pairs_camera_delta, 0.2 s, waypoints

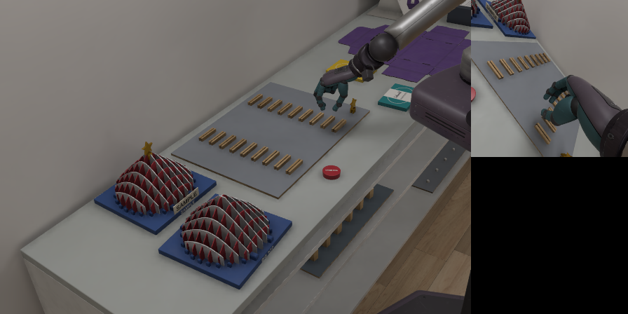R 278 -152 1704, -6 78 62, -97 -20 16, 20, tips 15 29 125, 24 64 125, 6 64 126, -10 41 66, -22 39 59. Base. Camera 997, -7 -82 -57

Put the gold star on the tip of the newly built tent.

position x=+41 y=-27 z=+47 rotation rx=-0.1 ry=+7.8 rz=+5.5 index index_x=+0 index_y=+0 index_z=+0 middle middle_x=+0 middle_y=+0 middle_z=+0 ring ring_x=+0 ring_y=+0 ring_z=+0 little little_x=+0 little_y=+0 little_z=+0
